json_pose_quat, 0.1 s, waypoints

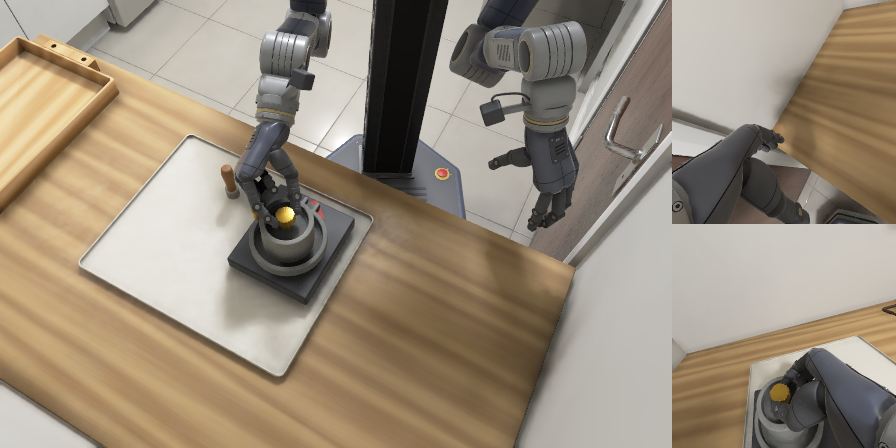R 535 -241 120, 60 42 -68, 57 -82 -1, 11, tips 15 29 124, 15 66 125, 7 45 63, -10 43 56, -22 41 51. L 488 122 114, -16 -18 -97, -82 -52 23, 96, tips 15 11 123, 21 -104 125, 4 -104 126, -13 -105 122, -28 -103 103. Base. Camera 965 -160 834, -50 0 -87, -1 100 1
{"right": {"position": [0.535, -0.241, 0.120], "rotation": [0.123, -0.875, -0.274, -0.380], "gripper": 0.011, "thumb": [0.015, 0.029, 0.124], "index": [0.015, 0.066, 0.125], "middle": [0.007, 0.045, 0.063], "ring": [-0.010, 0.043, 0.056], "little": [-0.022, 0.041, 0.051]}, "left": {"position": [0.488, 0.122, 0.114], "rotation": [0.117, 0.872, -0.475, -0.025], "gripper": 0.096, "thumb": [0.015, 0.011, 0.123], "index": [0.021, -0.104, 0.125], "middle": [0.004, -0.104, 0.126], "ring": [-0.013, -0.105, 0.122], "little": [-0.028, -0.103, 0.103]}, "base": [0.000, 0.000, 0.000]}

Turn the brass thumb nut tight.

{"right": {"position": [0.536, -0.242, 0.120], "rotation": [0.093, -0.894, -0.205, -0.388], "gripper": 0.000, "thumb": [0.021, 0.070, 0.104], "index": [0.023, 0.026, 0.104], "ring": [-0.011, 0.043, 0.056], "little": [-0.022, 0.041, 0.050]}, "left": {"rotation": [0.117, 0.872, -0.474, -0.024], "thumb": [0.015, 0.010, 0.124], "ring": [-0.013, -0.104, 0.122], "little": [-0.028, -0.104, 0.102]}}
